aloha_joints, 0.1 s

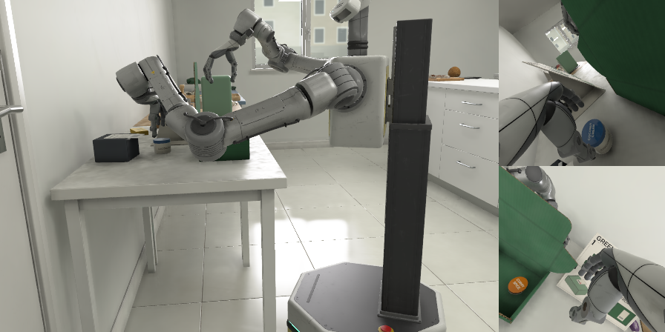R joints 89 52 -49 127 78 -92 68, 555 -44 1042, 0 0 -100, 91 42 0, 63, tips 12 11 134, 25 90 135, 7 90 135, -11 91 131. L joints 55 45 -19 91 99 -85 -35, 690 190 890, 4 -24 -97, -17 96 -24, 79, tips 11 -3 134, 25 -99 135, 6 -99 135, -11 -99 131. Torso joints 531. Base. Camera -86 1425 1096, 34 -91 -24, -94 -34 -3
[0.959, 0.794, -0.329, 1.581, 1.720, -1.476, -0.611, 0.77, 0.011, -0.003, 0.134, 0.025, -0.099, 0.135, 0.006, -0.099, 0.135, -0.011, -0.099, 0.131, 1.555, 0.910, -0.851, 2.214, 1.364, -1.613, 1.188, 0.61, 0.012, 0.011, 0.134, 0.025, 0.090, 0.135, 0.007, 0.090, 0.135, -0.011, 0.091, 0.131, 0.531, 0.000, 0.000, 0.000]

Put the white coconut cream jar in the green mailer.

[0.959, 0.792, -0.327, 1.580, 1.721, -1.475, -0.616, 0.77, 0.011, -0.003, 0.134, 0.025, -0.098, 0.135, 0.006, -0.099, 0.135, -0.011, -0.099, 0.131, 1.555, 0.910, -0.851, 2.214, 1.364, -1.612, 1.188, 0.61, 0.012, 0.011, 0.134, 0.025, 0.090, 0.135, 0.007, 0.091, 0.136, -0.011, 0.091, 0.131, 0.531, 0.000, 0.000, 0.000]
